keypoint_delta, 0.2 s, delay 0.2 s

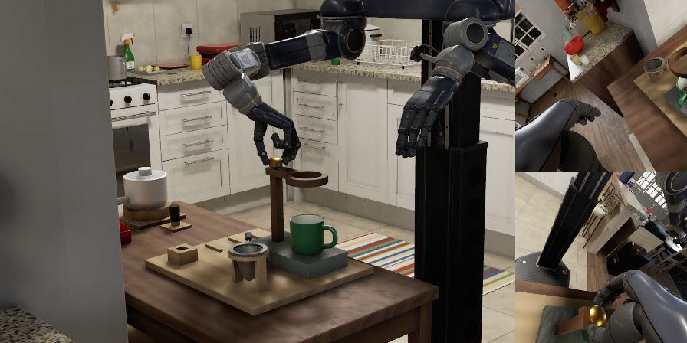R 26 428 1873, 1 100 -1, 97 -1 23, 27, tips 16 25 124, 24 66 125, 6 67 125, -10 40 66, -21 40 59. L 313 365 1668, 0 100 0, 77 0 63, 96, tips 15 12 123, 21 -106 124, 4 -106 125, -13 -107 122, -28 -104 102. Base. Camera 1525, -1 24 97, 100 3 0

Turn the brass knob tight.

R500500499515499507482500497t501511498i499494499m500496499r500500496l501501496 L500500501499500499499500499 B500500500
